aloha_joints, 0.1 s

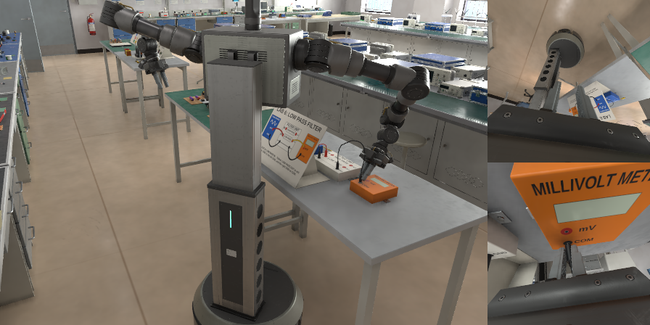R joints 57 68 -112 94 -62 18 -38, 179 -456 70, -56 34 -76, -52 -86 0, 11. L joints 42 119 -58 122 -70 38 -4, 177 532 372, -11 -43 -90, 97 -26 1, 30. Torso joints 916. Base. Camera -1416 -629 838, 83 38 -42, 41 -91 -1
[0.740, 2.069, -1.007, 2.132, -1.226, 0.661, -0.064, 0.27, 0.999, 1.188, -1.953, 1.644, -1.090, 0.308, -0.664, 0.10, 0.916, 0.000, 0.000, 0.000]

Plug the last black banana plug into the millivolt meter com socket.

[0.740, 2.068, -1.001, 2.136, -1.228, 0.661, -0.058, 0.27, 0.993, 1.171, -1.969, 1.620, -1.064, 0.310, -0.670, 0.00, 0.916, 0.000, 0.000, 0.000]
